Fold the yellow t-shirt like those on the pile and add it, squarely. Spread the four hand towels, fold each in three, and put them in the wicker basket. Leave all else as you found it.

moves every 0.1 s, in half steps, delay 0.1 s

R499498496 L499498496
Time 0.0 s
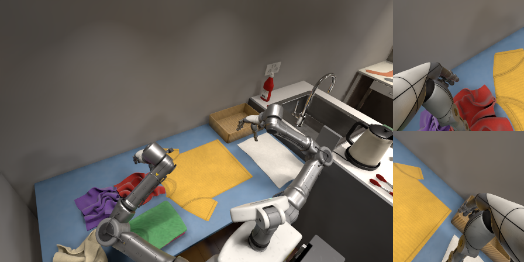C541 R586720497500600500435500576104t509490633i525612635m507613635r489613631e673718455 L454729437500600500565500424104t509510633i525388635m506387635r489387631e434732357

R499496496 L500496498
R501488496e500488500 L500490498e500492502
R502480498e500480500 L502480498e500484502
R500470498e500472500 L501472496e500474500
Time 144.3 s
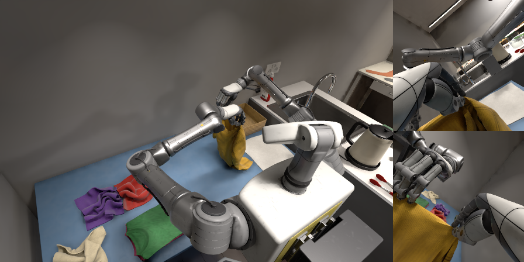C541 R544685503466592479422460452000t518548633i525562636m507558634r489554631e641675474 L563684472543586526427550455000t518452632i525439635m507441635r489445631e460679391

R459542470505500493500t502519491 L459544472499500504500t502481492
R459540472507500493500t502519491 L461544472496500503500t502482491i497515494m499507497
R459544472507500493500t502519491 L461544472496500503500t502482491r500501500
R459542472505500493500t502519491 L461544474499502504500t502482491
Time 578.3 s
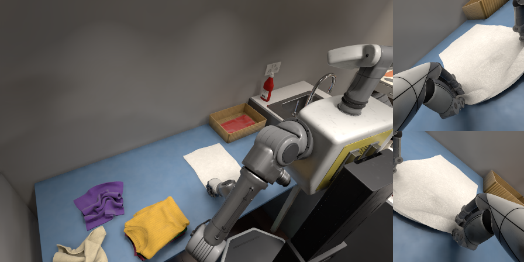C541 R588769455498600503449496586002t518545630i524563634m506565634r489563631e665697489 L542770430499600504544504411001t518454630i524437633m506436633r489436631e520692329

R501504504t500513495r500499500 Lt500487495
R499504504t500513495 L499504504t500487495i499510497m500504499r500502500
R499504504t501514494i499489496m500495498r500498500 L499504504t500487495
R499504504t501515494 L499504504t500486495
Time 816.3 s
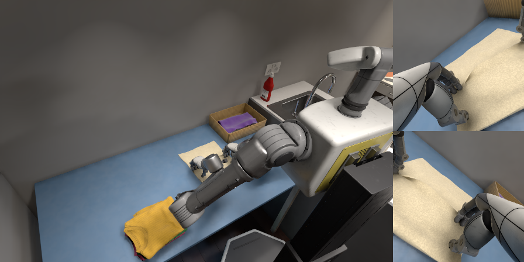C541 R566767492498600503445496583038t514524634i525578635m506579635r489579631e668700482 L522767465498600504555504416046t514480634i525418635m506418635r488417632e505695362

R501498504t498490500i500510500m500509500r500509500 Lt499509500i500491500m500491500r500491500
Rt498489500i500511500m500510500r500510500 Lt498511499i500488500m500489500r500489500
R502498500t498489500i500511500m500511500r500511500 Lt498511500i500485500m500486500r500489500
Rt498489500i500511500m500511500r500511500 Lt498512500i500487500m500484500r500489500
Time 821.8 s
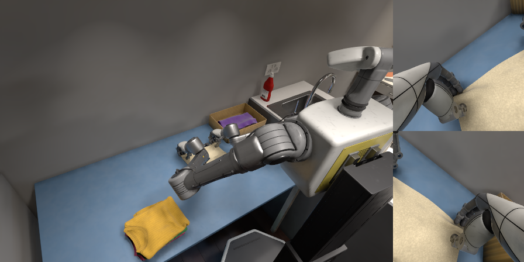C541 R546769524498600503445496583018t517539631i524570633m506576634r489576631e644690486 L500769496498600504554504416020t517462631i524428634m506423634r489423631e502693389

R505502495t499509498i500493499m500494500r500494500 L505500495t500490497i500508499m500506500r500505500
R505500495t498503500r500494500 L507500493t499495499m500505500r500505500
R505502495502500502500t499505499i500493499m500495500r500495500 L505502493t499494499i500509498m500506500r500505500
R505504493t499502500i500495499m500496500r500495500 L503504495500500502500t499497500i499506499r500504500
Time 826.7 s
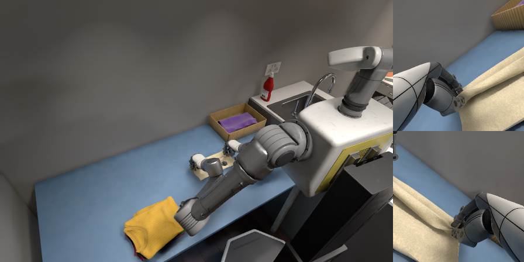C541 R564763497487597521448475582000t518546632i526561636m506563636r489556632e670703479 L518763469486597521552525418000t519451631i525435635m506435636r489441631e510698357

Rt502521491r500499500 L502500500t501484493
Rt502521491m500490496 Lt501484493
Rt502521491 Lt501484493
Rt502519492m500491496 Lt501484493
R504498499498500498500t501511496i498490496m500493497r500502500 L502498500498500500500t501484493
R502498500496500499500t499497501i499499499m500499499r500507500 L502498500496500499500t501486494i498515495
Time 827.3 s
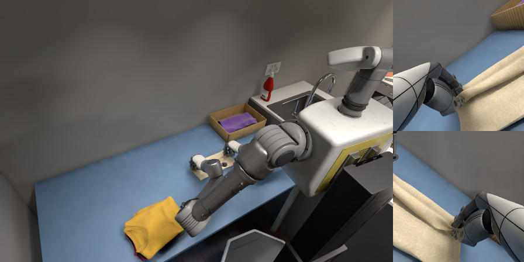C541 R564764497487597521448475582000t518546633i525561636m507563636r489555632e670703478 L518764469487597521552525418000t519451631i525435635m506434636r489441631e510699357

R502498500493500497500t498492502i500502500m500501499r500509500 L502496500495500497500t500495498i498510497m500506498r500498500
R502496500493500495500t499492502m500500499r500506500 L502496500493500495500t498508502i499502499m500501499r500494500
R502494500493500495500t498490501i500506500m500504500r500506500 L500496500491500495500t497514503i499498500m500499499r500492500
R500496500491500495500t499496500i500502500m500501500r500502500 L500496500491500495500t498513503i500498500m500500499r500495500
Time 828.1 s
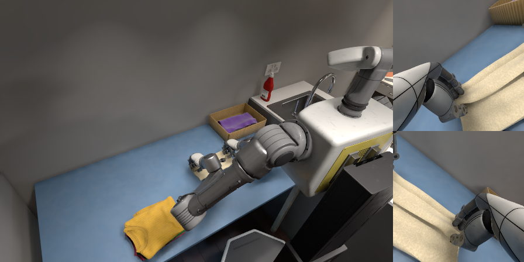C541 R564763497493599511447487584016t516534635i525566635m507567635r489567632e668701481 L518763469493599511553513416022t515470634i525431635m507431635r489431631e506697361

R499472504489500496500 L500474502489500494500r500496500
R499466504489500494500e490480524 L501464504489500494500t500501500m500498500
R499464504491500493500t500499500e488478524 L499462506489500494500
R497470509491500493500 L495470509489500494500t500499500m500501500
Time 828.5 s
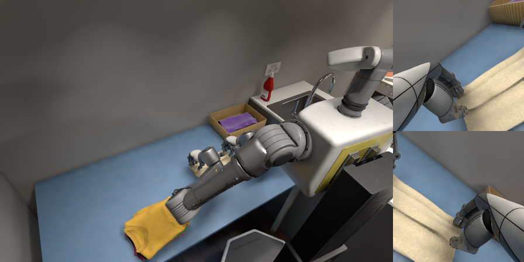C541 R563757498498600503446497584028t515528634i525572635m507572635r489573632e666698485 L517757470498600503554503416028t515472634i525428635m507427635r489427631e500692365

R495482509489500494500t500501500 L495484509491500493500m500501500
R494492511491500493500t500502500r500497500 L496492511491500495500t500497500i500502500m500503500r500503500
R494498511491500493500t501507498i499497499m500498499 L494496513491500495500t500494499m500501500
R492500515491500495500t500502500i500499500m500499500r500498500 L492498515491500495500t500499500i501500500m500501500r500501500
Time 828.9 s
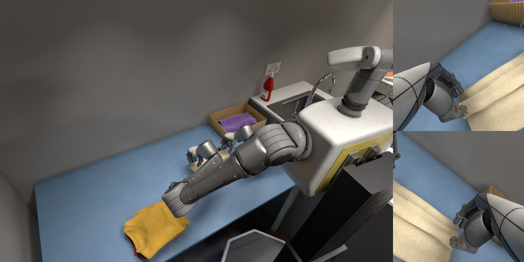C541 R562755500503600496446504584026t515530634i525572635m507572635r489572632e664695487 L516755472502600497554496416025t515470634i525428635m507429635r489428631e498690369

R493500517491500495500t501504500i500496500m500495500r500497500 L490500516489500494500t500497500i500503500m500504500r500502500
R491500520491500495500t501505501i500494501m500493501r500494500 L491500518489500494500t500497500i500506500m500505500r500505500
R489502520491500495500t501504500i500493500m500495500 L489502520491500495500i500510500m500505500r500505500
R489502518493500495500t501504500i500495500m500495500r500494500 L491502520493500495500t501496500i500505500m500505500r500505500
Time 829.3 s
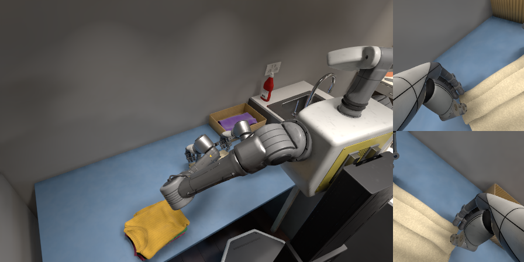C541 R560756504507599488447514584013t516536634i525566636m507566636r489565632e659692489 L513756476507599488553487416015t516465634i525435635m507434635r489433631e495688377

R492502515493500497500t501504500i500494500m500494500r500494500 L492502515493500497500t501497500i500505500m500505500r500505500
R496500511496500499500i500495500r500494500 L496500511496500499500t501497500i500505500m500505500r500505500
Rt501504500i500494500m500494500r500494500 Lt501496500m500505500r500505500
Rt501504500i500494499m500494499r500495499 Li500506500m500505500r500505500
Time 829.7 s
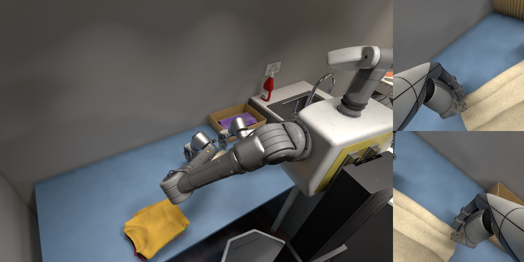C541 R558756506509598485447518583004t517540634i525560636m507560636r489559632e657691490 L512756478509598485553483417006t516462634i525440636m507439636r489438631e495687380

Rt501504500 Lt501496501m500505500r500505500
Rt501504500i500497500 Lt501496501r500504500
R502502500t500503499i499498500 L502502500t501496500
R502508500t501511496i498493498m500497499 L504508501t501495498i499503499m500502499
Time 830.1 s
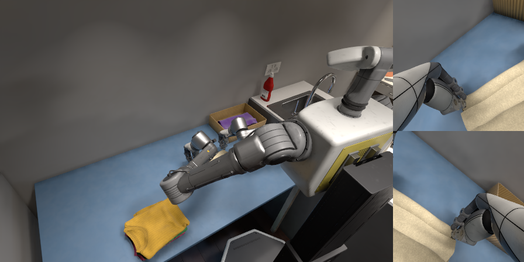C541 R558756506509598485447517583000t517544635i525556636m507555635r489555631e656691490 L512756478509599485553483417000t517457635i525444636m507445636r489444631e495687380

R500516498500502498500t502521491i497487494m499494497 L506516501t501489496i498506497m500503498
R500522498t503526488i497485493m499492496e487500496 L506522501500500498500t502479491i497512495m499506497
R500528498t503525489i497485493 L506528501t503474488i497515493m499508496
R502530500t502523489 L504530499502500500500t503475489
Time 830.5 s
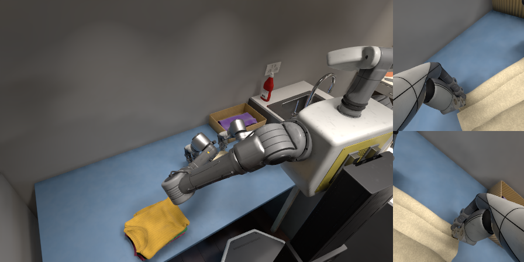C541 R558761506510598485448518583000t518548633i525556636m506552634r489555631e655692489 L513761479510598485553482417000t518453633i526445636m506448634r489444631e497689381

R504528497t502522490 L504528499t502477489e509508505
R504520497t502522490 L502520500t502479490i493514494m500504498
R502512500t502522490m500495498r500496500 L502512500t502481490i492515494m500505498r500504500
R502506500t502522490 Lt502481491
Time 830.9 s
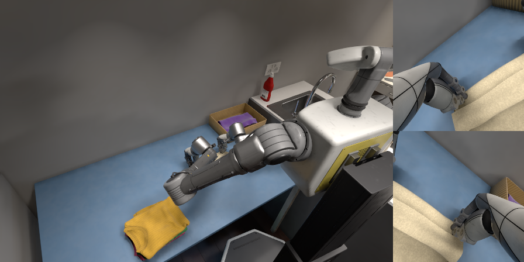C541 R558766506510598485448518583000t518548633i525556636m506552634r489555631e654693487 L513766479510598486553483417000t519449632i527444636m506449633r489444631e498690381

Rt502522490 Lt502481490i495519492
Rt502522489 Lt502480490
Rt502522489 Lt502480490
Rt502522489 Lt502480490
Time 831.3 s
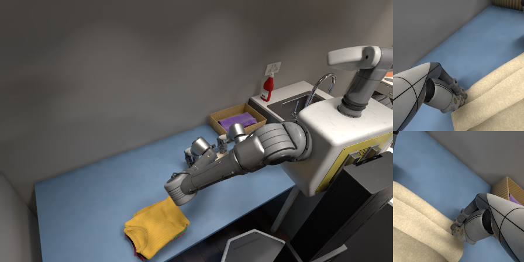C541 R558767506510598485448518583000t518548633i525556636m506551634r489551631e654693487 L513767479510599486553483417000t519450632i528445636m506450633r489448631e499691381

Rt502522489 Lt502480490
R504500497t502522489 L504500499t502480490
Rt502522490 L504502497t502480490
R502502498t502522490 Lt502480490
Rt502522490 Lt502480490
R504500497502500502500t502522490 L502498498500500502500t502480491i493516493
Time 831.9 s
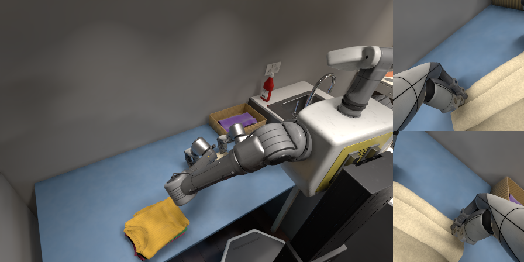C541 R558767506510598485448518583000t518548633i525556636m506551634r489551631e654693486 L513767479510599486553483417000t519450632i528446636m506450633r489448631e499691381

R505498495509500505500t501514494i498490496m500499499r500503501 L503496495507500505500t501488494i494511495m500500499r500497500
R507496493513500508500t500503499i499497498m500503500r500505501 L507496493511500508500t500498500i496505498m500496501r500496500
R507496491511500508500t499492501i500505500m500510501r500509500 L509496491511500506500t498509502i498495500m500490502r500492500
R507498491509500505500t499495501i499501499m500506501r500505500 L507498491509500505500t499506502i499498499m500493502r500496500
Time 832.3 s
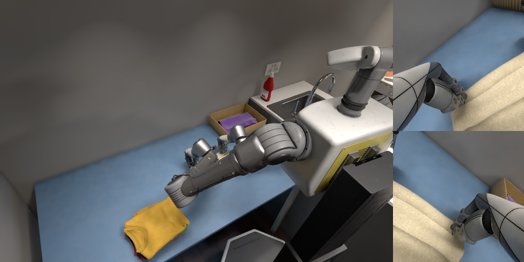C541 R558767506507599490447512584000t518548633i526557636m506553634r489554632e656695485 L513767478507599490553488416000t519450633i526444636m506449633r489446631e500692379

R507500493505500503500t499492501i499504499m500507501r500506500 L505500493505500503500t498509501i499494499m501491501r500494500
R507498493505500503500m500503501r500503500 L505498495503500504500t499503501i499498499m501497501r500498500
R507498493t499492501i500507500m500507501r500505500 L507498493502500502500t499505500i499495499m501494501r500495500
R507500493m500505501r500502500 L507498493502500502500r500498500
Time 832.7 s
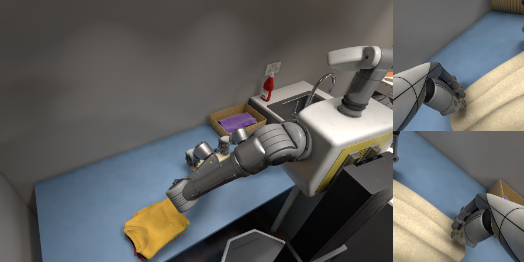C541 R559766504504600495447506585003t517541634i524561635m506560635r489561631e658697484 L514766477504600494553493416002t517458634i525439635m507441635r489440631e501693376

R507500493502500502500t499492500i500507500m500508500r500505500 L507498491502500502500t499506500i499493500m500492501r500495500
R507498493m500506501r500503500 L507498493t500503500i500496500m499495500r500498500
R505498493t499492500i500507501m501509501r500506500 L505500493502500502500t499505500i500497501m499493500r500495500
R505500493t499493500 L505500493i501499501r500497500
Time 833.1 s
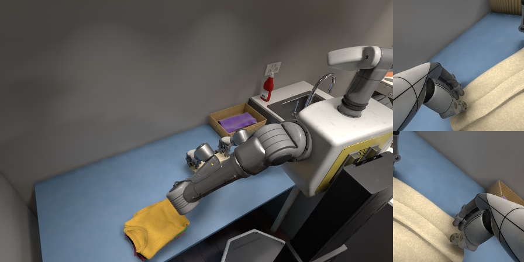C541 R560766503503600496447505585017t516534634i524568635m506567635r489566631e660697484 L515766476503600495553494416013t516463634i524433635m507434635r489435631e502694374

R505500493t499491500i500508500m500509500r500506500 L505500493t499506500i501497501m500492500r500494500
R507500493502500502500i500506500m500507500 L505498493t499504500i501499500m500494500r500497500
Rt499492500i500508500m500509500r500506500 L505498493502500500500t499507500i500495500m500492500r500495500
R505498495t499493499i500507500m500508500r500505500 L507498493i500497499m500495500r500498500
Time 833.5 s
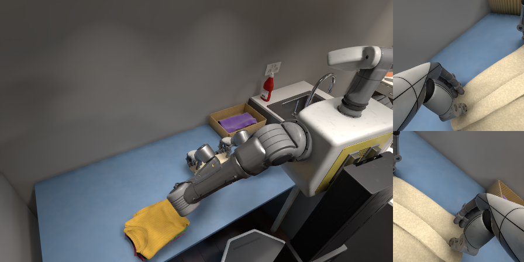C541 R560767502502600497447504585033t514526634i524575635m507575635r489572631e661698483 L516767475502600496553495416022t516467634i525430636m506428635r489430631e502694372

R505498493t499491499i500509500m500510500r500507500 L507498493t499506500i500494499m500493500r500495500
R507500493i500508500 L505498495500500502500t500502500m500496501r500497500
R507500493t499492500i500509500m500509500r500507500 L505498493t499504500i500493500m500494501r500494500
R507500493t499497501i500509500m500508500r500507500 L507500493t499504500i500496501m501495501
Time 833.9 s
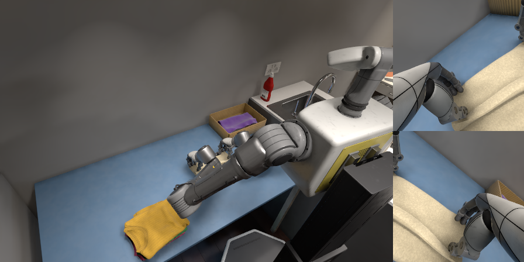C541 R561766501502600497447503585051t513517633i525584635m507585635r489579631e662699483 L516766473502600497554496416034t515473634i525425635m506422635r489426631e503695371

R505500493502500500500t499497501i500511499m499511499r500509500 L505500493t499507500i500495500m501492500r500493500
R505500493i500508499m499508500r500506500 L505498493t499504500i500499500m501496500r500497500
R505498493t499495500i500508499m499509500r500507500 L505498493t499506500i500496500m500494500r500495500
R507498495m500505500r500504500 L507500493502500500500t499503500r500498500
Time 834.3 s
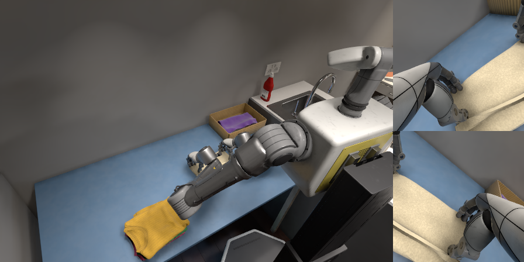C541 R562767499502600498447503585065t512513634i525595634m506595634r489588631e662699482 L517766472502600497553497416045t514478634i525419635m507416635r489419631e503695370

R507498495500500502500t499492500i500506500m500507500r500506500 L507500493t499506500i499493500m500493500r500495500
R505500493t499496500i500503500m501504500r500503500 L507498493t500503500i499496500m500497500r500498500
R505500493t499494500i500504501m500506501r500506500 L505498495t499505500i499493500m500495500r500495500
R505498493t500497500i500498501m500503500 L505498495m499497500r500497500
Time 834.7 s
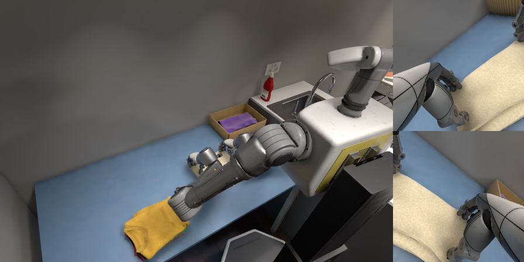C541 R563767498501600498447502585079t511506634i525601634m506601634r489595631e664700481 L518766471502600498553497416056t513483634i524413635m507410635r489415631e503695368

R507498493t499494500i500500501m500506500r500507500 L505498493t499506500i500493500m499495500r500494500
R507500493t499496500i500499501m500504500r500504500 L505498493500500502500t499503500i500496500m500497501r500497500
R505500493t499494499i500504500m501506500r500506500 L505500493t499505500i501494500m500495501r500495500
R505498493t500497499i500502500m501503500r500503500 L507500493m500497501
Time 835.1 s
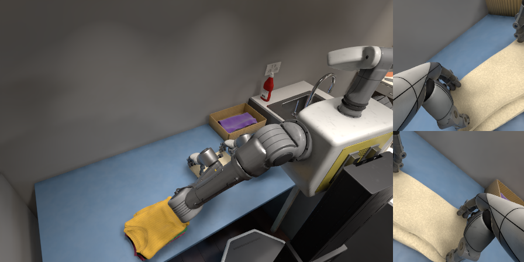C541 R563766497501600498447502585087t510501634i525603635m506606635r489601632e664700481 L519766470502600498553498416065t512488634i524407635m506406635r488410631e504695367

R505498493t499495500i500505500m500505500r500506500 L507498493t499506500i500496500m500494500r500494500
R507500493t500498500i500502500m500502500r500502500 L505498493t499504500i500499500m500497500r500497500
R507500493t499495500i500505500m500504500r500505500 L505500493t499506500i500498500m500495499r500495500
R505498495t499496500i500505499m500504500r500504500 L505498493t499507500i500496500m500493499r500493500
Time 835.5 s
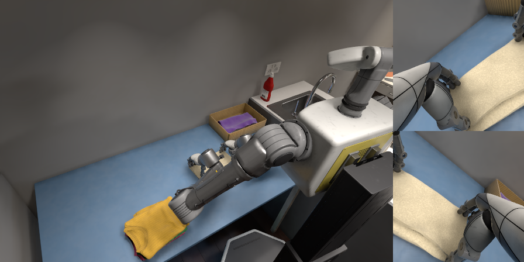C541 R564766496501600498447502585097t510496634i525608635m507611635r489607632e665701480 L519766468501600498554498416075t511493634i525402635m506401636r488404631e504695366

R504498497i500505499 Lt498510500i500491500m500489499r500490500
Lt498511499i500487499m500486499r500489500
Ri500501500m500500501 L502500500t499509499i500493500m500486499r500491500
Ri500498501m500499501 Li500496500
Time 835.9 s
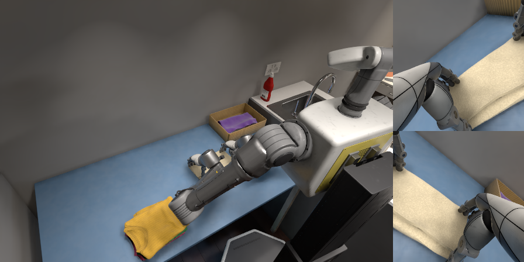C541 R565766495501600498447502585104t509492634i525613634m507614635r489611632e666701480 L520766468501600498554498416096t510503634i525393635m506390635r488394632e504695365

Rm500498501
Ri500497501 Lm500499500
R502498498t500501500i500499500m500498500 L502496500t500499501i500502501m500503501r500501500
R503490495505498503500t500502501m500499500r500498500 L504488497505500503500m500508501
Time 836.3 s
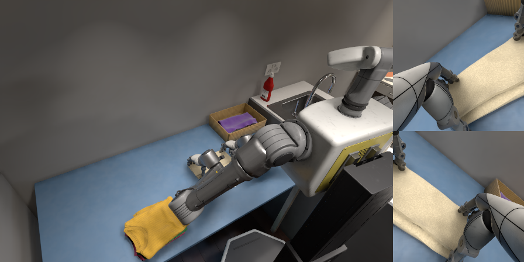C541 R565766495501600498447502585104t509492634i525612635m507613636r489611632e666701480 L520767468501600498554498416104t509508633i525389635m506382634r488389632e504696365

R505478491509498507500t500509502i500496501m500496500r500496500 L507478495509500505500t500497500i500502500m500506501
R506476489511500508500t500502500i500497500m500497500r500499500 L511476492511500506500t501495500i500503500m500507501r500504500
R506482487511500508500t501504499i500494500m500495499r500497500 L513480492511500508500i500503500m500507501r500505500
R506488487509500507500t501504499m500493500r500496500 L513488492509500507500t501496500i500503499m500505500
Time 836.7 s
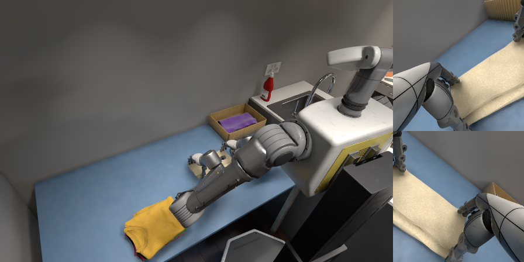C541 R565763494497600505447494584096t510496635i525607636m507610636r489608632e669702479 L521763467497600505553505416095t510504634i524396637m506390635r488392631e506696361

R506492487509500505500i500496500m500495500r500495500 L513492494507500505500t501495500i500502498m500505500r500505500
R506496489507500503500t501506499i500495500m500495500r500493500 L512494496507500505500t501495500m500506500r500505500
R504498487505500503500t501503500i500494500m500494500 L511498494507500503500t501494500i500504499m500506500r500505500
R504498487505500503500t501504500i500492500m500491500r500493500 L513500494505502503500t501495500i500507500m500507500r500507500
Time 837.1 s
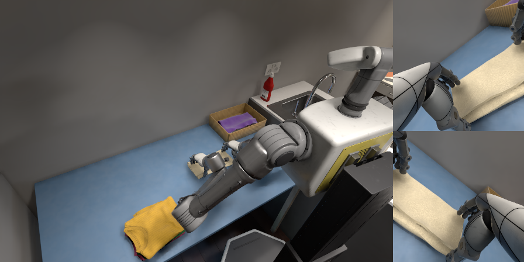C541 R565761492494599510447488584085t511502634i525602636m507604635r489603632e670704478 L523761466494599510553511416085t511499634i524399636m506396636r488397631e508697359

R504498487505502503500t501504500i500495500m500490500 L513500494505502503500t501495500i500505500m500508500
R505500491504502501500i500495500m500495500r500496500 L510500496505502503500t501495500i500503500m500505500r500505500
R503500493502502502500t501504500i500495500m500495500r500496500 L508500497502502502500t501495500i500503500m500505500r500505500
Rt501504500i500495500m500496500r500496500 Lt501495500i501504500m500505500r500505500
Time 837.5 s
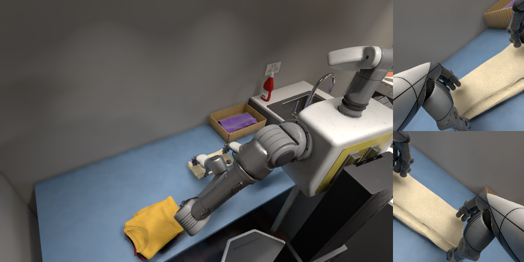C541 R566762490492599514448484584070t512507634i525594635m507593635r489596632e670705475 L525761466492599513552516416071t512492634i524405636m506406636r488405631e510699357

Rt501504500r500496500 Lr500504500
Rt500507500i500496500r500497500 Li500500499m500501500
Rt500501500i500499500r500499500 Lt500491500i499504500m500502500
Rt500501500r500499500e495494509 Lt500500501i499500500m500501500
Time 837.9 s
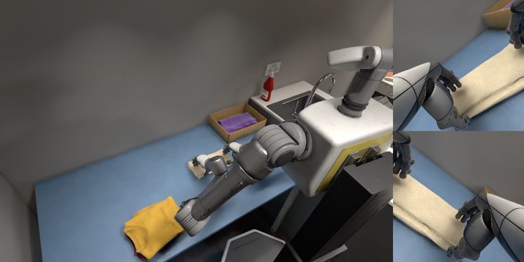C541 R566762489492599513448484584061t512512634i525589635m507590635r489591632e670705475 L525762466492599513551515416063t512488634i525409635m506410636r489409631e510699357

Rt500499500i500501500e489478534 Lt500501500i500502500m500501500
Re479458558
R502500500e470444569
Re464438568
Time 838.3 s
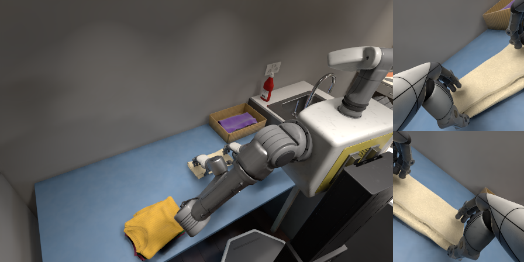C541 R566762489491599514448484584060t512513634i525589635m507589635r489591632e669701481 L525762465492599513551516416061t512487634i524411635m506411636r489409631e510699357

Re459434563
Re454432558
R504496499e460442543
Re477468522
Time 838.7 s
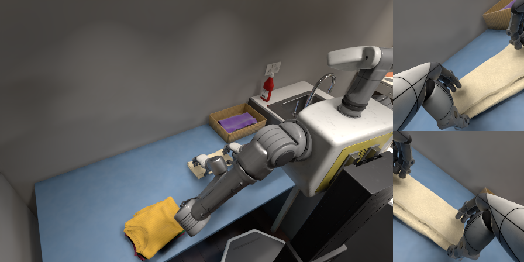C541 R566762489491599514449483584060t512513634i525589635m507589635r489590632e659685496 L525762466492599513551515416061t512488634i525411635m506411636r489409631e510699357

hold
hold
R502500500
R502504500 L502504500
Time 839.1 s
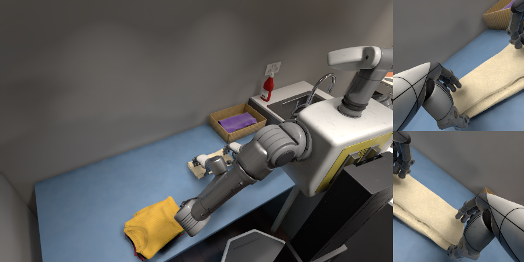C541 R566762489492599514448484584060t512513634i525589635m507589635r489590632e658684497 L525762465492599513551515416061t512488634i525411635m506411636r489409631e510699357

R502510498 L502510500
R504516497 L502518500
R503522495 L502522500502502500500e503504506
R504520497 L502520500e501502506
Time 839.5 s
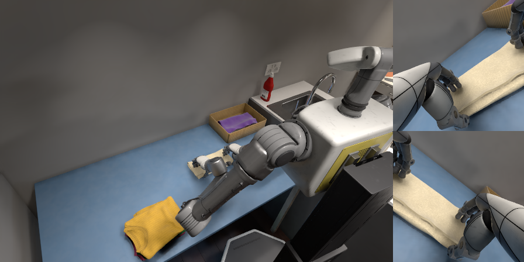C541 R566765489492599513448484584060t512513634i525589635m507589635r489590632e658686496 L525765466492599513551516415061t512488634i525411635m506411636r489409631e511700357

R504514497 L502514500
R504506497
hold
hold
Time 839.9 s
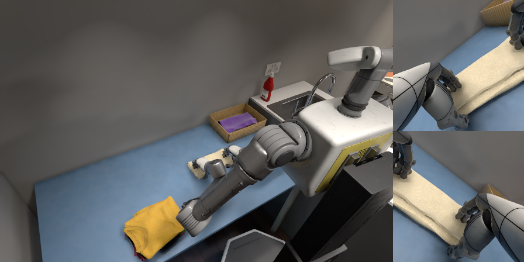C541 R566767489492599513448484584060t512513634i525589635m507589635r489590632e658687495 L525767466492599514551516415061t512488634i525411635m506411636r489409631e511700357

hold
R502500500 L502500498
R502502500 L502502500
L502504500
R502500500 L500506500
R502502500 L500506500
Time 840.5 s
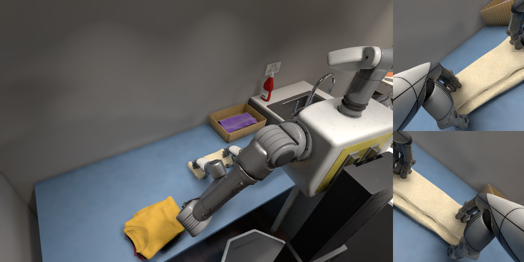C541 R566768489492599513448484584060t512513634i525589635m507589635r489590632e658687494 L525768466492599514551516415061t512488634i525411635m506411636r489409631e512700357

R502504500
R500506502t500501500i500499500r500497500 Lt500497500i500502500m500501499r500503500
Rt500506500i500496500m500498500r500493500 L500506502t501490500i500505500m500503499r500507500
R501506504t501514499i500493500m500496500 L498506502t501481498i500510499m500505499
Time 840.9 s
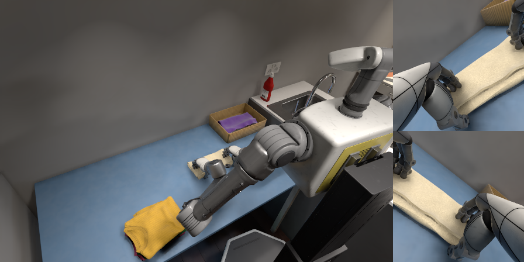C541 R566768489492599513448484584061t512512634i525589635m507589635r489590632e657687494 L525768466492599514551516415061t512488634i525411635m506411635r489410631e512700358

R499504504t502524497i499488499m500493499 L499504504t502470495i499515498m500508499r500505500
R499504506t502523497i499488499m500493499r500497500 L499504504t502472494i499516498m500510499r500505500
R501500504t501523494i499485497m500490498r500495500 L500500502t500484496m500509499r500507500
R502500502t500512497i500488498m500491499r500492500 L502500500t499497500m500507500r500508500
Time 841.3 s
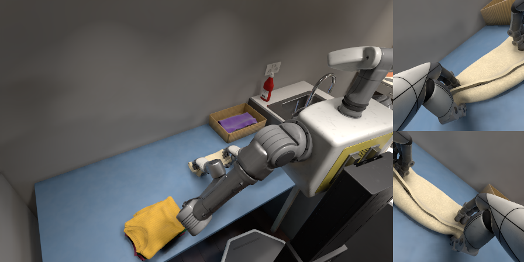C541 R565769490492599513448484584033t516532632i524579635m506583634r489583632e657687494 L524769467492599514551516415024t517462630i524424634m506419634r489418631e512700358

R502502502t499503500i500493499m500493500r500492500 L502502500t498504502i500503500r500508500
R500502502t498496502i500498500m500497501 L500502502t498505502r500505500
R500502502t497491503i500502501m500500501r500500499 L500504502t497509503i501498501m500500501r500500499
R500502502t497487503i501504501m500501501r500502500 L500504502t498511503i501495501r500497500
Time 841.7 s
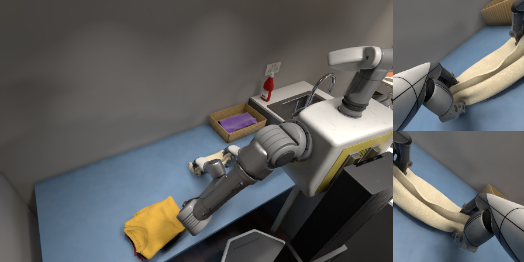C541 R565769491491599514448484584017t517540631i524571634m507575634r489575632e657687494 L524769468492599514551516415018t517462631i524429634m506425634r489426632e512701359

R501504504t498487503i501506502 L500504502t498511503i501494502m500498502
R499504504t499493502i501503502m500499502r500499500 L499504504t499505501i501497501m500500501r500500501
R499504504t500499501i500503501m500502501 Lt499504501i500499501r500501500
R501504504t501508498i500497499m500499500r500495500 L498506502t500501501i500501501m500502501r500503500
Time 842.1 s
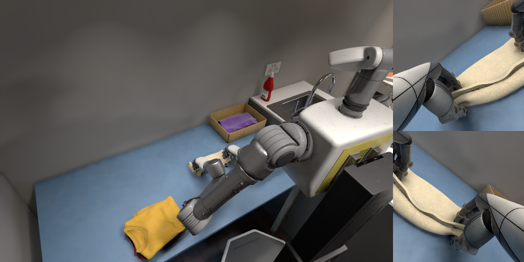C541 R565769491491599514448484584030t515529634i525574635m507575635r489576631e657687494 L524769468492599514551517415029t515470634i525426635m506425635r489424631e512701359

R501504504t502519495i499491498m500496499r500495500 L499506504t500496499i500501500m501500500r500504500
R499504506t503527491i499486496m500493498 L499506504t501485496i499507498m500503499r500505500
R499504504t502522492 L499504504t503473492i499512496m500506498r500504500
R500504502t501515494i499489496m500494498r500497500 L498502502t502475491i499512496m500506498
